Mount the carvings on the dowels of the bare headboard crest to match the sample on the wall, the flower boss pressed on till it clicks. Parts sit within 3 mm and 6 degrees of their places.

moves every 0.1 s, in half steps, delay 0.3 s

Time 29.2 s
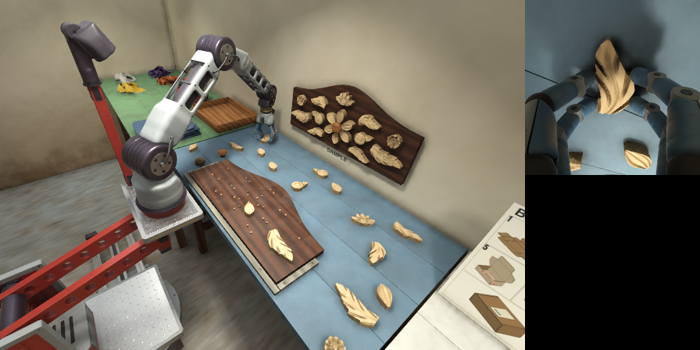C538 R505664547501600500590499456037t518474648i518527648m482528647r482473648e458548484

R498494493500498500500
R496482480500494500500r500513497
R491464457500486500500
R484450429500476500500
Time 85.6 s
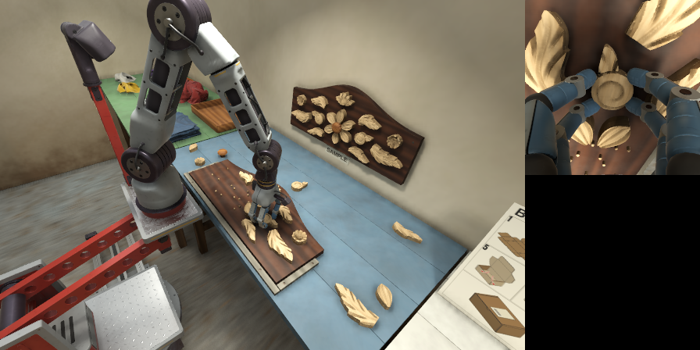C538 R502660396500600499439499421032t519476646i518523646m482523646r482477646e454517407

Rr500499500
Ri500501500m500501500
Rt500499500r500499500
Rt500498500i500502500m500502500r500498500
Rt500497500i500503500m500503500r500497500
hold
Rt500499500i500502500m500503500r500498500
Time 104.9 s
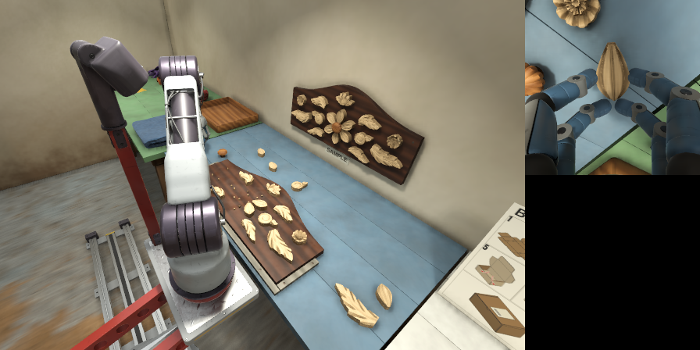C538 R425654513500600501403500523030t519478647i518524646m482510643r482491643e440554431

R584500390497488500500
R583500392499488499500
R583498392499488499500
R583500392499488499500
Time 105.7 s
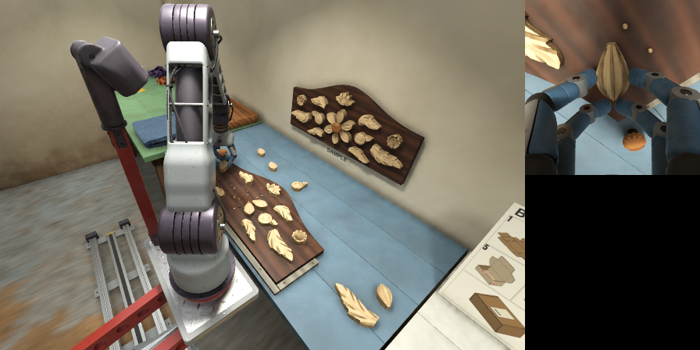C538 R461651467500600501400500505030t519478647i518524646m482510643r482491643e459523402

R570498409499490499500
R555504428499492499500
R536514455
R519522477499498499500
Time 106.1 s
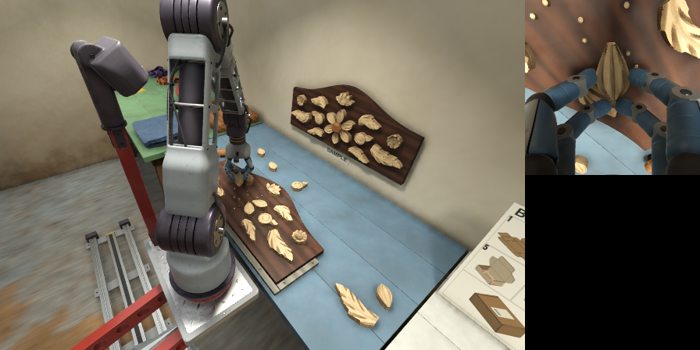C538 R479651445501600501400501496030t519478647i518524646m482510643r482491643e466516388

R507524490
R503518497
hold
hold
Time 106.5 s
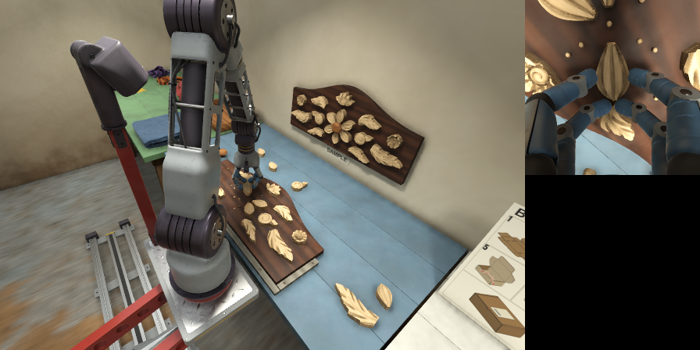C538 R486655436501600501400501493030t519478647i518524646m482510643r482491643e470514383

R499500501
hold
hold
hold
R501502501
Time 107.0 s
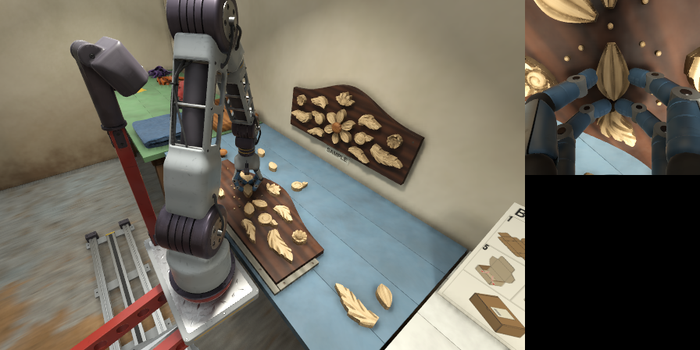C538 R486656436501600500400501493030t519478647i518524646m482510643r482491643e471515385

R501506501497500500500
R501508501
R500508500
R501508499
R500510500
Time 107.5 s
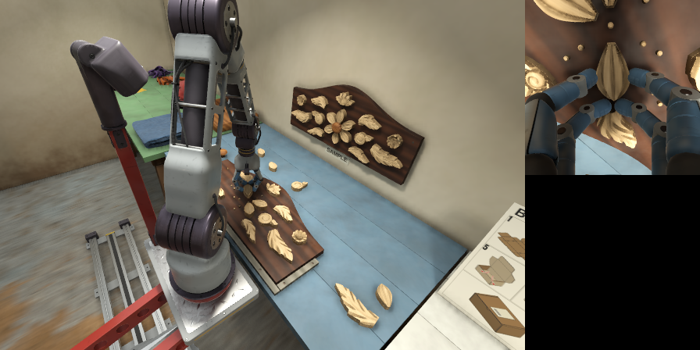C538 R486657436501600499400501493030t519478647i518524646m482510643r482491643e471516386

R500510500
R500508500
hold
R500502500
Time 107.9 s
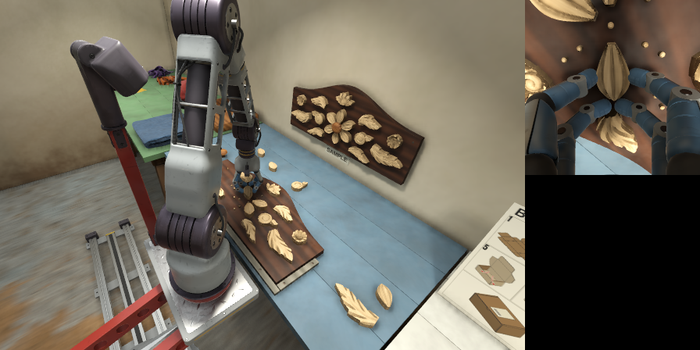C538 R486659436501600499400501493030t519478647i518524646m482510643r482491643e471517388

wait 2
Rt500505499i500492498
Rt500501500i500499500
Rt500499500i500501500m500501500r500499500
hold
Rt500499500i500501500m500502500r500498500
Rt500499500m500502500r500498500
Rt500495500i500505500m500506501r500494501
Rt500495500i500505500m500512503r500487503
Rt500497500m500513503r500487503
Ri500501500m500511502r500489502
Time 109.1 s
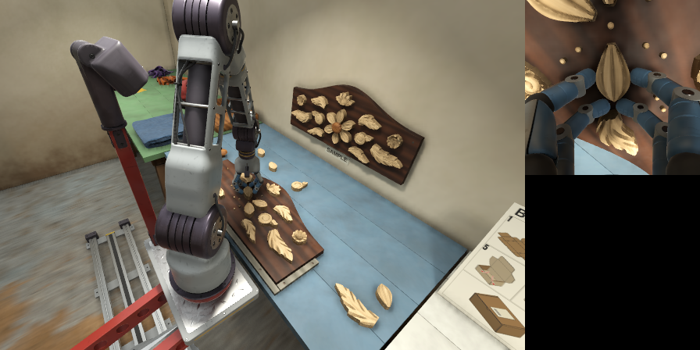C538 R486660436501600499400501493035t519475647i518526646m482512643r482489643e472517389

Rt500501500i500499500r500494501
Ri500498500r500496501
Ri500497500m500502501
Ri500498500
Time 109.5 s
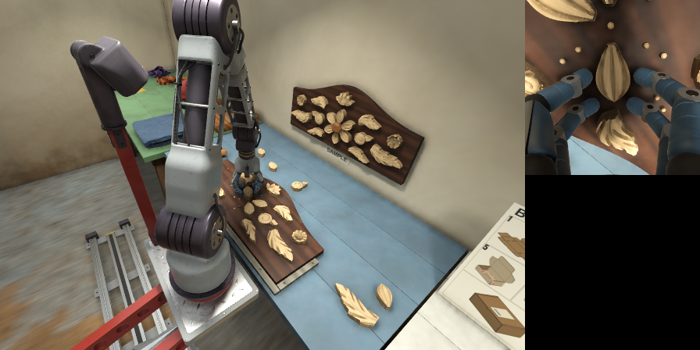C538 R486660436501600499400501493043t519471647i518531647m482525646r482475646e472517389

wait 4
R500494500
R500486500
R503476497500504500500t500497500i500503500m500503500r500497500
R511466491500510500500t500493500i500506500m500506500r500493500
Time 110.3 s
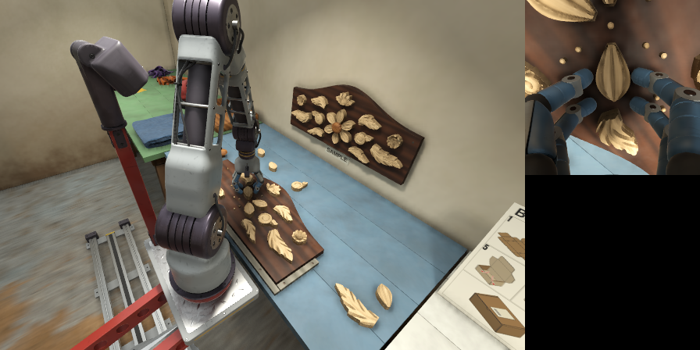C538 R486660436501600499400501493040t519472647i518528646m482528647r482472647e472517389

R526464478500524500500t500491500i500509500m500509500r500491500
R548472460501544499500
R568484438501564499500i500504500
R583494419500580500500
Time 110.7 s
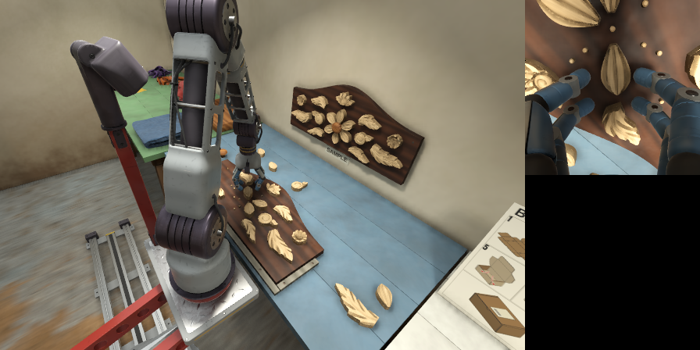C538 R488654435501600499400501499048t519467647i518532647m482532647r482468647e471515384

R588498407500590500500
R588500401500592500500
R583500397500592500500
R582502393499594499500
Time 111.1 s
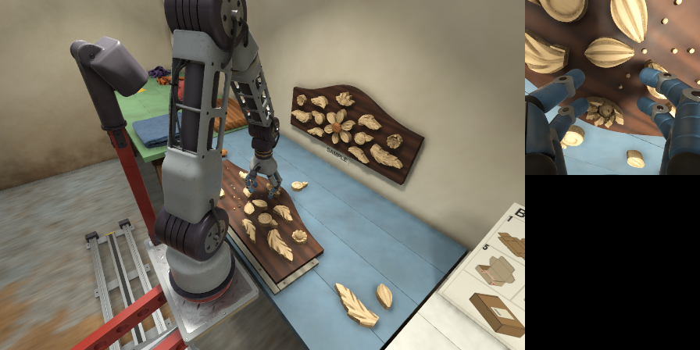C538 R503651420500600500412501547058t519463647i518537646m482537647r482463647e474512374

R577500389499594499500
R571500386499594499500
R567500385499594499500
R563500384497594500500
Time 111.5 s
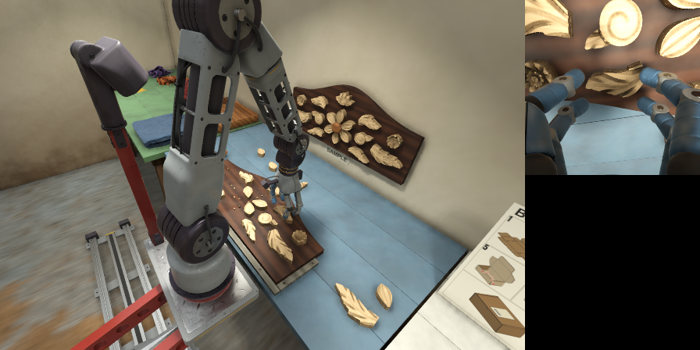C538 R521651398500600501462499593058t519463647i518537646m482537647r482463647e480511364

R558500380497594500500
R555502377497594500500
R549502382497588500500
R539502395497578500500
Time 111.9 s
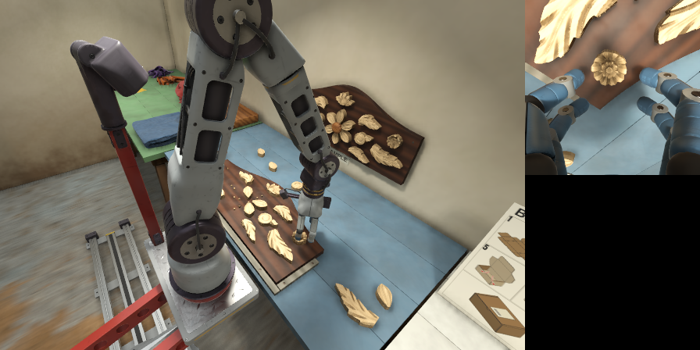C538 R535651374499600501530499595058t519463647i518537646m482537647r482463647e485510356

R527500417497562497500
R519500444499542499500
R511500470497522500500
R505502488497508500500
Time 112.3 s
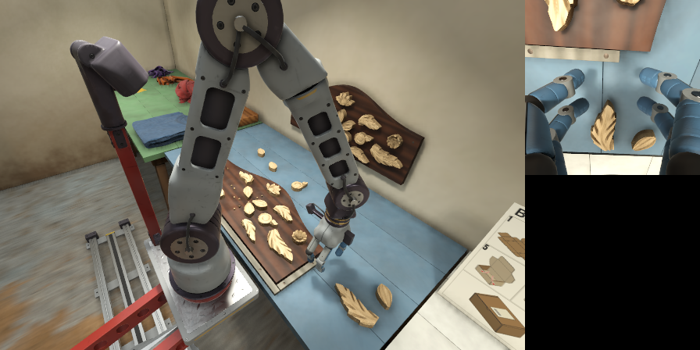C538 R545651350500600501580500560058t519463647i518537646m482537647r482463647e490511347

hold
hold
hold
B500496500
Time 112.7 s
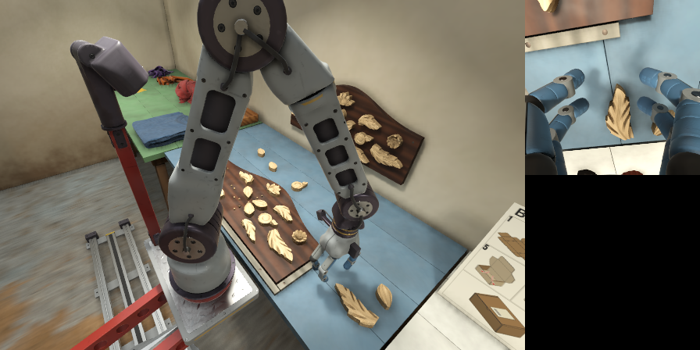C538 R547651344500600500588500548058t519463647i518537646m482537647r482463647e492512345

B500484500
B500467500
B499455500
B499453501
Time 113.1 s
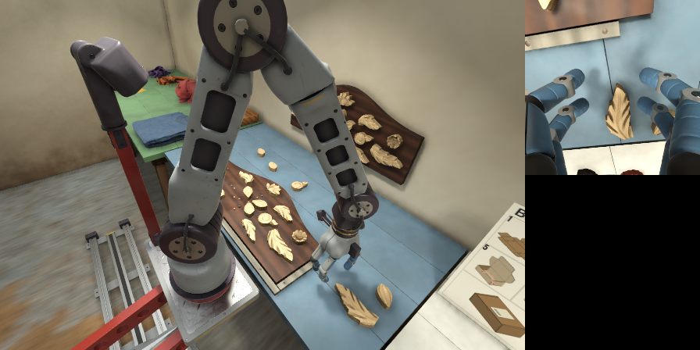C538 R547651343500600500588500548058t519463647i518537646m482537647r482463647e492512344

B500462501
B500478500
hold
hold
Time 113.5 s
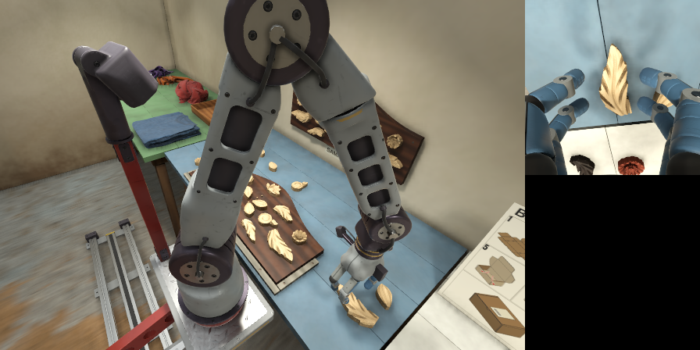C538 R558651329500600500588500548058t519463647i518537646m482537647r482463647e501512331

hold
hold
hold
hold
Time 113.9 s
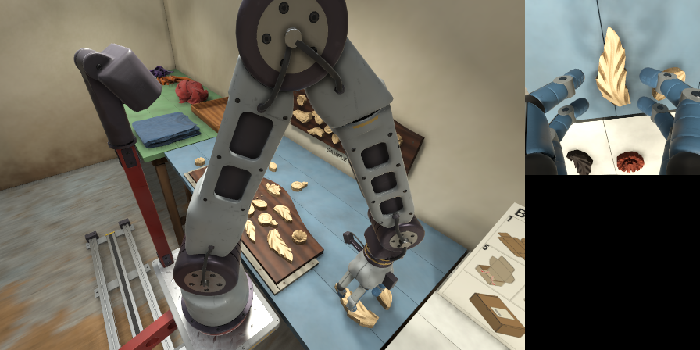C538 R559651326500600500588500548058t519463647i518537646m482537647r482463647e505512326

R500508497
R501518496
R501528496
R500536497
R500538497
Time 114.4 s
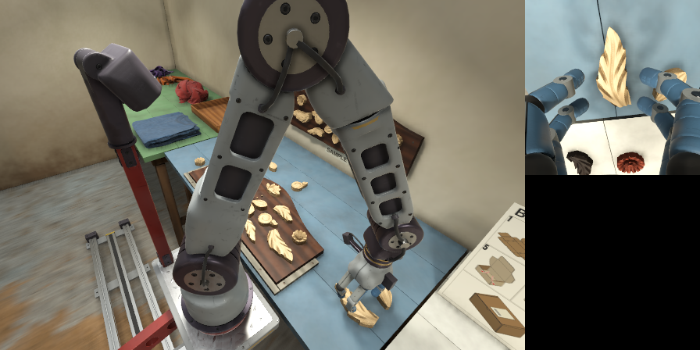C538 R559652326500600500588500548058t519463647i518537646m482537647r482463647e505512326

R499538499499500499500
R499532499
R500526500t500502500i500498500m500498500r500502500
R500516500t500506500i500495500m500495500r500505500
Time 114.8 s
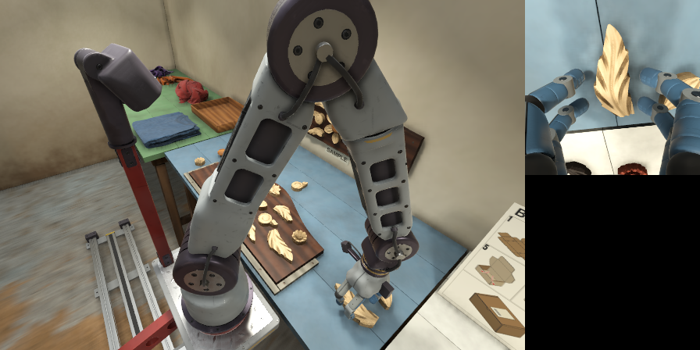C538 R560660325500600500588500548058t519463647i518537646m482537647r482463647e512515326

R500510500t500509500i500492500m500491500r500509500
Rt500510500i500489500m500489500r500511500
Rt500511500i500488500m500496500r500507500
Rt500506500i500489500m500500499r500499500
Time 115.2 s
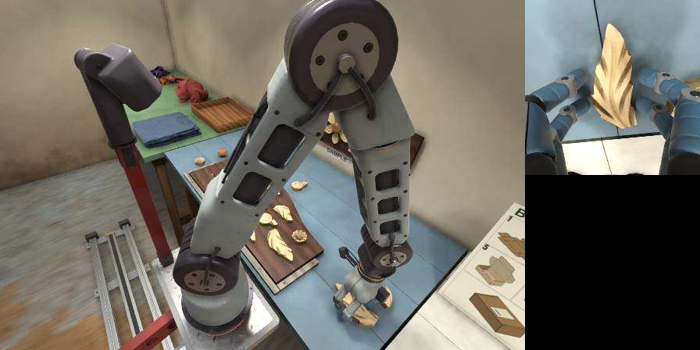C538 R560664325501600500588500548052t519467647i518534647m482535647r482466647e518517326

Rt500503498i500496498m500493498r500506498
Rt500506497i500491497m500487497r500512497
Rt500509497i500488496m500485497r500515497
R500498503t500510497i500487496m500484496r500515496
R495488514i500486496r500516496
R490476529
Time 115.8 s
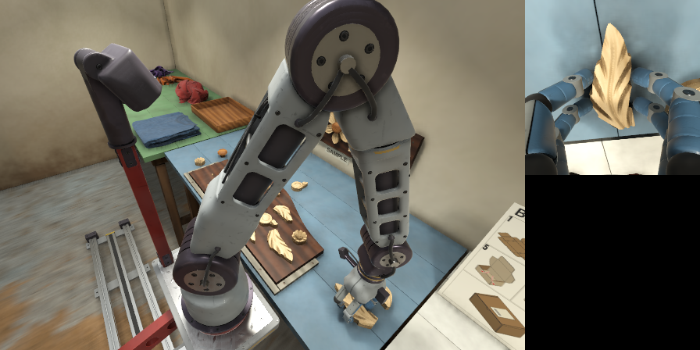C538 R559665325501600500588500548039t519473647i518528647m482532647r482469647e518517326

R478456553500498500500r500515497
R468444579
R456448601500496500500
R451462613501496501500
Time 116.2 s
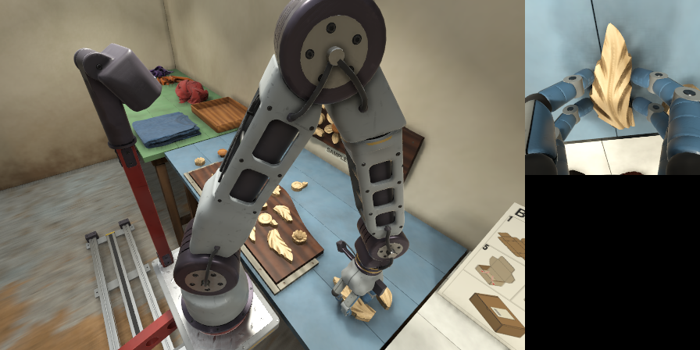C538 R558661329501600499588500548038t519474646i518528646m482531646r482469646e515516328

R447480617501496501500
R444494617
R443500616503496500500
R440500613503496500500
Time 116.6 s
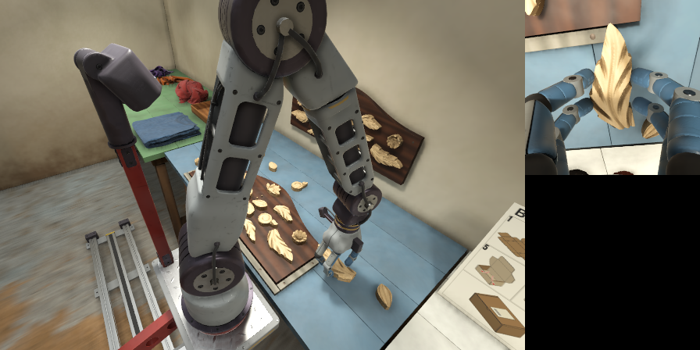C538 R548651351501600499586500551038t519474646i518528646m482531646r482469647e499511334

R437500613501496501500
R434500613503496503500
R431500611503496503500
R430500609
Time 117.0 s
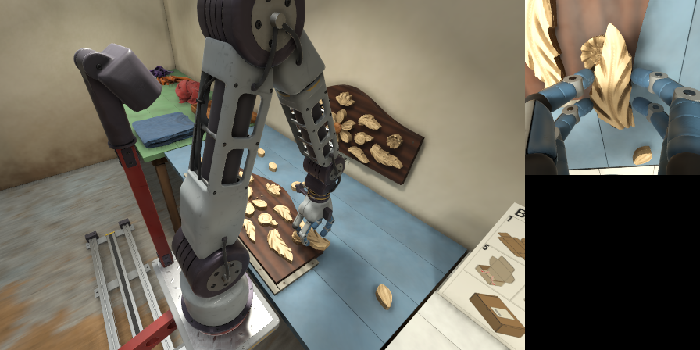C538 R536651375501600499585499553038t519474646i518528646m482531646r482469647e494510342

R427502607501496501500
R423502605
R420500603501496501500
R417500600501496501500
